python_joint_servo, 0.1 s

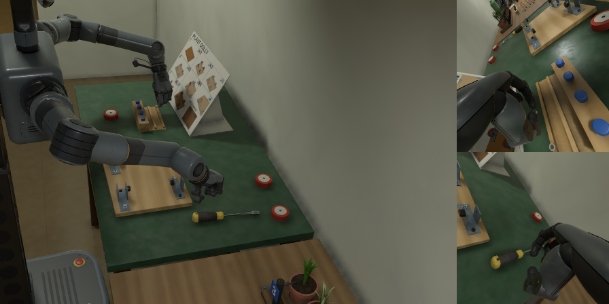R joints 31 108 -56 124 92 -23 0, 493 -370 944, 1 0 -100, 87 49 1, 8, tips 17 29 107, 25 64 109, 6 44 75, -13 40 66. L joints 39 69 -48 83 114 -66 -77, 549 333 857, 0 1 -100, -10 99 1, 0, tips 17 -34 107, 25 -55 109, 6 -45 64, -14 -43 57. Torso joints 685. Base. Camera 2 -1532 2022, 35 74 -58, 93 -37 9
right.servo_j([0.537, 1.880, -0.970, 2.165, 1.600, -0.395, -0.002])
right.gripper.move(0.008)
right.move_thumb(0.017, 0.029, 0.107)
right.move_index(0.025, 0.064, 0.109)
right.move_middle(0.006, 0.044, 0.075)
right.move_ring(-0.013, 0.040, 0.066)
left.servo_j([0.674, 1.208, -0.839, 1.455, 1.991, -1.151, -1.342])
left.gripper.move(0.000)
left.move_thumb(0.017, -0.034, 0.107)
left.move_index(0.025, -0.055, 0.109)
left.move_middle(0.006, -0.045, 0.064)
left.move_ring(-0.014, -0.043, 0.057)
torso.move(0.685)
base.move(0.000, 0.000, 0.000)

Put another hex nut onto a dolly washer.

right.servo_j([0.536, 1.882, -0.971, 2.166, 1.602, -0.393, -0.004])
right.move_index(0.026, 0.064, 0.109)
right.move_ring(-0.013, 0.041, 0.066)
left.servo_j([0.673, 1.253, -0.822, 1.533, 2.000, -1.154, -1.297])
left.move_thumb(0.018, -0.039, 0.105)
left.move_index(0.025, -0.050, 0.106)
left.move_ring(-0.013, -0.043, 0.057)
